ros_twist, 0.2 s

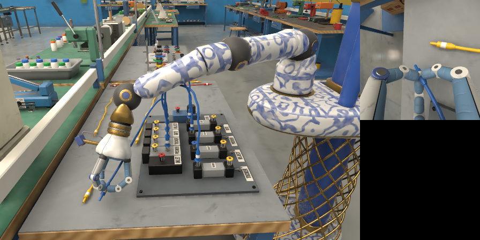R 708 396 844, 26 46 -85, -42 -74 -52, 7, tips 0 -10 130, 12 5 132, -11 4 132. Base. Camera 536 926 1309, -4 -89 -45, -100 5 -1

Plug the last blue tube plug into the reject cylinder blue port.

twist: {linear: {x: -0.008, y: -0.017, z: 0.116}, angular: {x: -0.02, y: -0.02, z: 0.00}}
gripper: {position: 0.000}
thumb: {thumb_x: 0.000, thumb_y: 0.017, thumb_z: -0.012}
index: {index_x: -0.026, index_y: -0.015, index_z: -0.021}
middle: {middle_x: 0.022, middle_y: -0.012, middle_z: -0.020}
cmd_vel: {linear: {x: 0.000, y: 0.000}, angular: {z: 0.00}}
